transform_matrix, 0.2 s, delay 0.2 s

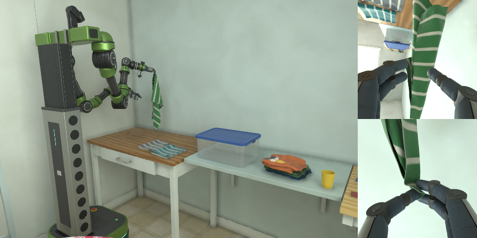R 661 -131 1375, 97 -11 -22, 14 98 13, 0, tips 0 -3 140, 12 7 145, -12 6 144. L 638 23 1142, 15 -90 -40, 99 16 0, 31, tips 0 25 145, 12 -24 147, -12 -24 146. Base. Camera -1059 -1561 1400, 81 55 -20, 56 -83 -2
right matrix: -0.202 0.136 0.970 0.661 0.158 0.982 -0.105 -0.131 -0.967 0.132 -0.219 1.375; gripper: 0.000; thumb: 0.000 -0.003 0.140; index: 0.012 0.007 0.145; middle: -0.012 0.006 0.144
left matrix: -0.066 0.987 0.146 0.638 0.396 0.160 -0.904 0.023 -0.916 -0.001 -0.401 1.142; gripper: 0.031; thumb: 0.000 0.025 0.145; index: 0.012 -0.024 0.147; middle: -0.012 -0.024 0.146
base: 0.000 0.000 0.000

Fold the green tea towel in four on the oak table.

right matrix: -0.072 0.158 0.985 0.660 0.420 0.900 -0.114 -0.132 -0.905 0.405 -0.131 1.375; thumb: 0.000 0.011 0.133; index: 0.012 -0.009 0.137; middle: -0.012 -0.008 0.137
left matrix: -0.044 0.989 0.140 0.629 0.303 0.147 -0.942 0.004 -0.952 0.001 -0.306 1.147; gripper: 0.030; thumb: 0.000 0.024 0.145; index: 0.012 -0.023 0.147; middle: -0.012 -0.023 0.147
